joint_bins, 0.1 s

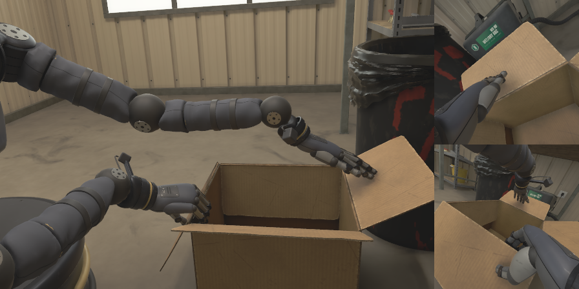R joints 47 0 -90 86 -7 -55 93, 462 229 246, 18 43 -88, 90 28 32, 30, tips 15 19 124, 21 67 125, 4 61 126, -12 58 122, -28 59 110. L joints 54 20 -25 44 23 -52 13, 767 335 281, 9 1 -100, -98 -15 -9, 28, tips 56 -104 74, 26 -141 101, 4 -154 101, -17 -145 97, -40 -122 85. Torso joints 133. Camera 704 -515 700, -22 91 -34, 98 21 -7

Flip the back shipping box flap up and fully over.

128 128 128 128 128 128 128 40 128 128 128 128 128 128 128 128 128 128 128 128 128 128 128 129 127 128 124 129 131 126 75 128 128 128 128 128 128 128 128 128 128 128 128 128 128 128 128
